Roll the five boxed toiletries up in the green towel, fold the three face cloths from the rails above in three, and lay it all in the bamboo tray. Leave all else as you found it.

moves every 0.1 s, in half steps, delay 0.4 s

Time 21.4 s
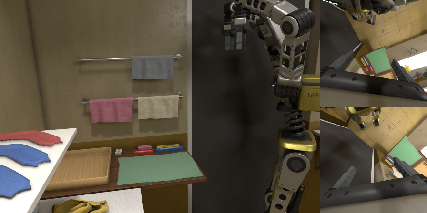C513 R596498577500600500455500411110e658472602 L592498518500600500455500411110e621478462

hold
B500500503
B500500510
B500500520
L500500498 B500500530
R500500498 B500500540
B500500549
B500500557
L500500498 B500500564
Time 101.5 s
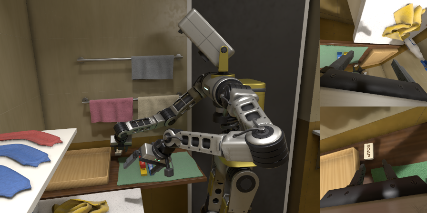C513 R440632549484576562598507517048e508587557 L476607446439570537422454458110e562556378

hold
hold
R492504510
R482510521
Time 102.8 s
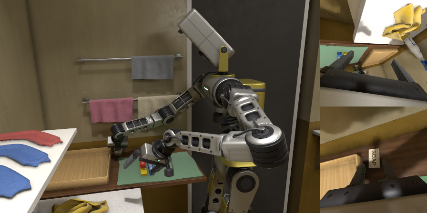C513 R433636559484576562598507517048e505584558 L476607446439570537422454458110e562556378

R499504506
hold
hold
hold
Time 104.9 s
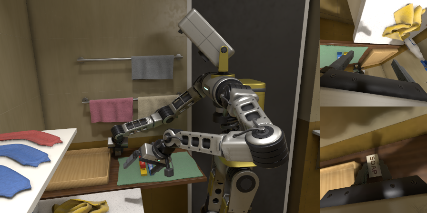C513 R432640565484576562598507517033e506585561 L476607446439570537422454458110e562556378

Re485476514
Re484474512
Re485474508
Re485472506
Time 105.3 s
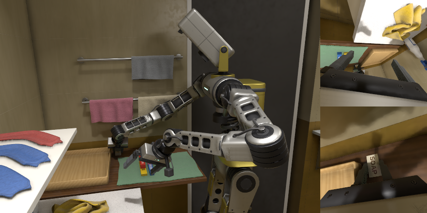C513 R432640565484576563598507517033e503581564 L476607446439570537422454458110e562556378

Re484472504
R500500500
hold
R499500502500500500504
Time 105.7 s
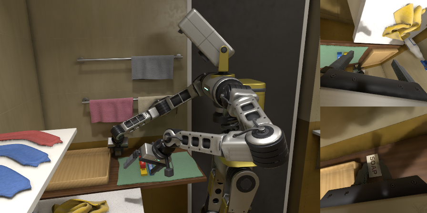C513 R432640565484576563598507517034e500576566 L476607446439570537422454458110e562556378

hold
hold
R500500500
hold
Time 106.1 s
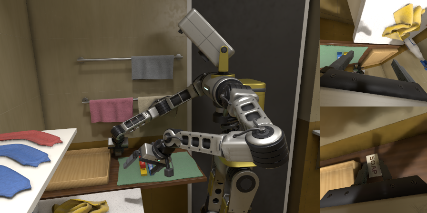C513 R433640564484576562598506517033e500576566 L476607446439570537422454458110e562556378

hold
hold
hold
hold
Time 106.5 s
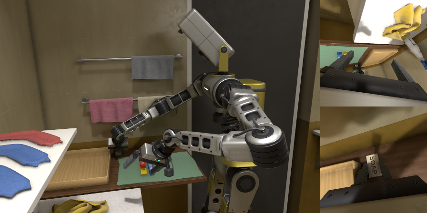C513 R433640564484576563598506517033e500576566 L476607446439570537422454458110e562556378

hold
hold
hold
hold
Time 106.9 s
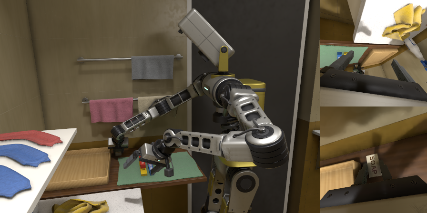C513 R433640564484576563598506517033e500576566 L476607446439570537422454458110e562556378

hold
hold
hold
hold
hold
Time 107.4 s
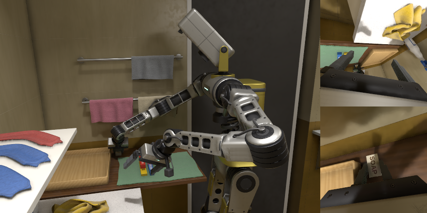C513 R433640564484576563598506517033e500576566 L476607446439570537422454458110e562556378

hold
Re507514494
Re512522491
Re510520491
hold
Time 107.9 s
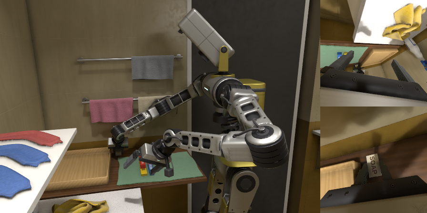C513 R433640564484576562598506517033e500576566 L476607446439570537422454458110e562556378

Re505510495
hold
hold
hold
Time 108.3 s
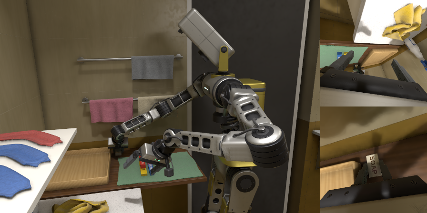C513 R433640564484576562598506517033e502579565 L476607446439570537422454458110e562556378

hold
hold
hold
hold
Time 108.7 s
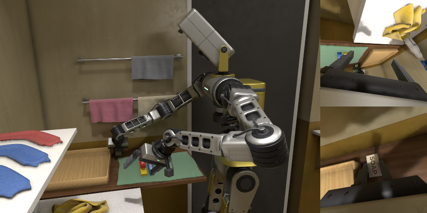C513 R433640564484576563598506517033e502580564 L476607446439570537422454458110e562556378

hold
hold
hold
hold
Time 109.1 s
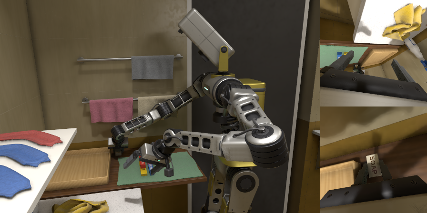C513 R433640564484576563598506517033e502580564 L476607446439570537422454458110e562556378

hold
hold
hold
hold
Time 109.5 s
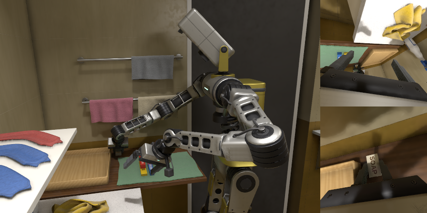C513 R433640564484576563598506517033e502580564 L476607446439570537422454458110e562556378

R501498496
R502494491
R502490483
R504488474
R506484466
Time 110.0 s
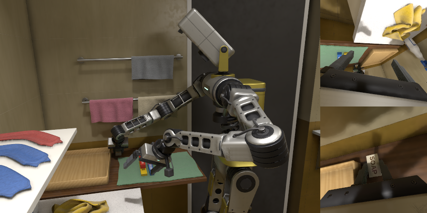C513 R433640564484576563598506517033e502580564 L476607446439570537422454458110e562556378

R509482459499500504500
R513480450498502509500
R517480441496502509500
R519478432496500511500
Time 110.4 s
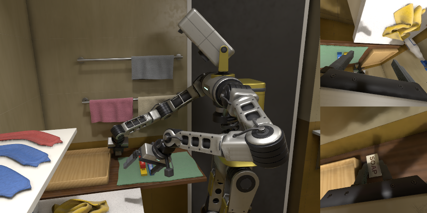C513 R433638561484576562598506517033e502580563 L476607446439570537422454458110e562556378

R520480429494498512500
R520486429494498512500
R517490430493500512500
R514492435492500510500
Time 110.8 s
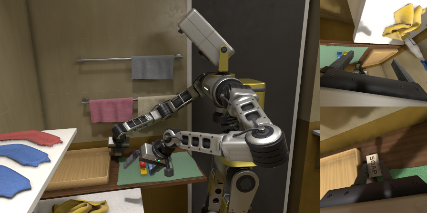C513 R436634550481577561598512516033e503581560 L476607446439570537422454458110e562556378

R512494446494498508500
R509496459496498507500
R505500470495500505500
R503500485
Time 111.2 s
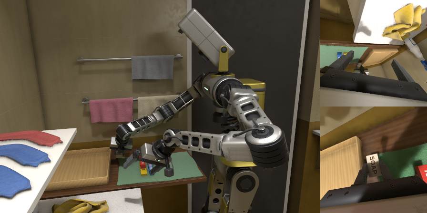C513 R440631533472577557596522516033e504582554 L476607446439570537422454458110e562556378

hold
hold
hold
hold
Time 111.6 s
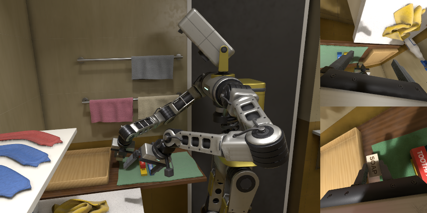C513 R442630525469578554595527516033e505583551 L476607446439570537422454458110e562556378

Re512516491
Re524528480
Re527530475
Re527524475
Re527522473
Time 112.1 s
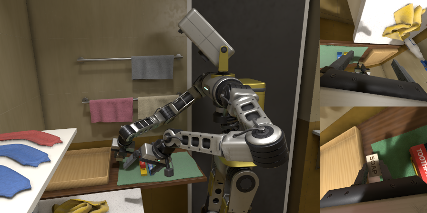C513 R442630525469578554595527516033e505583551 L476607446439570537422454458110e562556378

R500500498e528518471
Re528516469
R500500500e521512475
Re512506489
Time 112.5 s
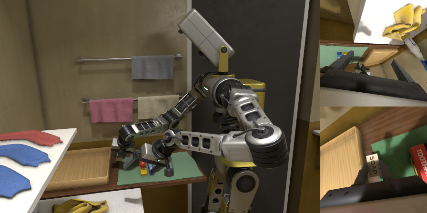C513 R442630525469578554595527516033e512589545 L476607446439570537422454458110e562556378

hold
hold
hold
R503498497502494500500
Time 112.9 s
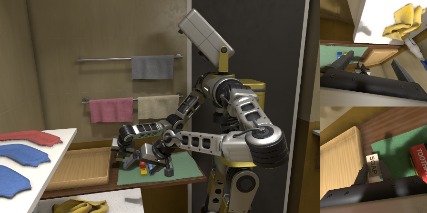C513 R442630525469578554595527516033e515592540 L476607446439570537422454458110e562556378

R506496492502486500500
R511496487503480497500
R515494484503474497500
R519494483505470497500
R521494483505468497500
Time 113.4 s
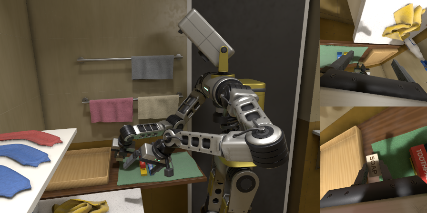C513 R442630525467578554594527519033e516592540 L476607446439570537422454458110e562556378

R522494480505468495500
R522494480505468495500
R522496480503468495500
R523496482503468497500
